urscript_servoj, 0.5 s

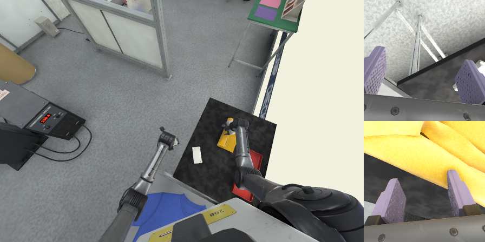R joints 0 7 27 75 18 -76 65, 368 -427 58, 14 15 -98, -98 12 -13, 58. L joints 12 3 -44 82 10 -89 43, 379 11 116, 0 0 -100, 0 -100 0, 94. Torso joints 631. Base. Camera 213 -18 955, 34 -11 -93, -31 -95 0
servoj([0.0086, 0.1307, 0.4774, 1.3087, 0.3212, -1.3276, 1.1318]) # right
rq_move(98) # right
servoj([0.2090, 0.0481, -0.7765, 1.4316, 0.1805, -1.5492, 0.7569]) # left
rq_move(0) # left
set_torso([0.631])
set_base([0.000, 0.000, 0.0000])

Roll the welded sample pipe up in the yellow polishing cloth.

servoj([-0.0629, 0.1773, 0.5378, 1.2986, 0.4053, -1.3034, 1.0464]) # right
servoj([0.2074, 0.0495, -0.7767, 1.4353, 0.1801, -1.5513, 0.7575]) # left
set_base([0.000, 0.000, 0.0002])
